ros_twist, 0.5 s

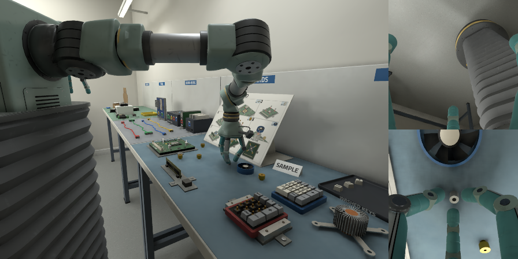R 287 -602 25, 0 0 -100, -9 100 0, 26, tips 0 -21 146, 18 10 146, -18 10 146. L 444 90 283, 0 0 -100, 0 -100 0, 142, tips 0 82 147, 71 -41 147, -71 -41 147. Base. Camera -410 -476 300, 97 2 -22, 1 -100 -1

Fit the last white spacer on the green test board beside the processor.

right_twist: {linear: {x: -0.001, y: 0.000, z: -0.006}, angular: {x: 0.00, y: 0.00, z: 0.00}}
right_gripper: {position: 0.026}
right_thumb: {thumb_x: 0.000, thumb_y: 0.000, thumb_z: 0.000}
right_index: {index_x: 0.000, index_y: 0.000, index_z: 0.000}
right_middle: {middle_x: 0.000, middle_y: 0.000, middle_z: 0.000}
left_twist: {linear: {x: 0.000, y: 0.000, z: 0.000}, angular: {x: 0.00, y: 0.00, z: 0.00}}
left_gripper: {position: 0.142}
left_thumb: {thumb_x: 0.000, thumb_y: 0.000, thumb_z: 0.000}
left_index: {index_x: 0.000, index_y: 0.000, index_z: 0.000}
left_middle: {middle_x: 0.000, middle_y: 0.000, middle_z: 0.000}
cmd_vel: {linear: {x: 0.000, y: 0.000}, angular: {z: 0.000}}
